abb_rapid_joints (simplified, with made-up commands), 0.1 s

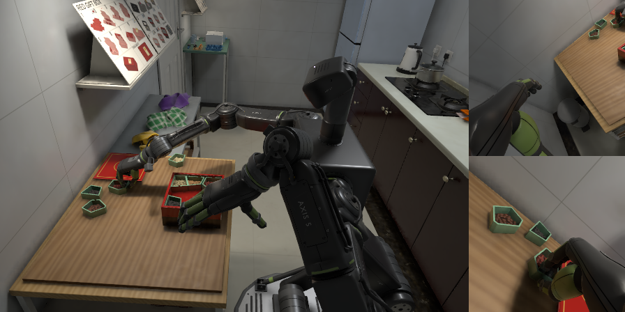R joints 84 28 -97 69 46 -46 60, 701 -156 37, 21 0 -98, 98 4 21, 2, tips 15 35 124, 24 51 126, 7 52 125, -10 40 66, -21 39 59. L joints 127 81 -68 125 103 -108 46, 302 330 342, -1 1 -100, -100 0 1, 96, tips 15 30 113, 21 -123 113, 4 -124 114, -12 -124 110, -29 -119 91. Torso joints 337. Base. Camera 282 786 798, 1 -84 -54, -100 -4 4
T_ROB_R: MoveAbsJ [84.1,28.2,-97.0,69.0,46.0,-45.5,60.3], v10, fine, tool0;
T_ROB_R: g_MoveTo 2.0;
T_ROB_R: Set_thumb [14.8,34.7,124.3];
T_ROB_R: Set_index [23.7,51.3,125.7];
T_ROB_R: Set_middle [6.5,52.1,125.4];
T_ROB_R: Set_ring [-9.9,40.1,66.3];
T_ROB_R: Set_little [-21.4,39.3,59.3];
T_ROB_L: MoveAbsJ [127.3,81.1,-68.4,125.4,103.2,-108.3,46.1], v10, fine, tool0;
T_ROB_L: g_MoveTo 96.0;
T_ROB_L: Set_thumb [15.1,30.1,112.9];
T_ROB_L: Set_index [21.1,-123.1,112.8];
T_ROB_L: Set_middle [4.0,-123.5,113.9];
T_ROB_L: Set_ring [-12.3,-123.8,110.5];
T_ROB_L: Set_little [-28.7,-118.8,90.6];
Set_torso [336.9];
Set_base [0.0,0.0,0.0];

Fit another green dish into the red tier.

T_ROB_R: MoveAbsJ [86.3,29.0,-95.8,71.0,48.1,-48.1,58.7], v150, fine, tool0;
T_ROB_R: g_MoveTo 0.0;
T_ROB_R: Set_thumb [16.8,50.7,119.3];
T_ROB_R: Set_index [21.7,45.3,122.7];
T_ROB_R: Set_middle [5.5,48.1,122.4];
T_ROB_R: Set_ring [-9.9,40.1,63.3];
T_ROB_R: Set_little [-21.4,39.3,57.3];
T_ROB_L: MoveAbsJ [127.3,81.1,-68.4,125.5,103.3,-108.3,46.1], v10, fine, tool0;
T_ROB_L: Set_thumb [15.2,30.3,112.8];
T_ROB_L: Set_index [21.5,-123.0,113.0];
T_ROB_L: Set_middle [3.9,-123.4,114.5];
T_ROB_L: Set_ring [-12.8,-124.3,110.8];
T_ROB_L: Set_little [-29.0,-120.3,89.8];
Set_base [0.0,-0.1,0.0];
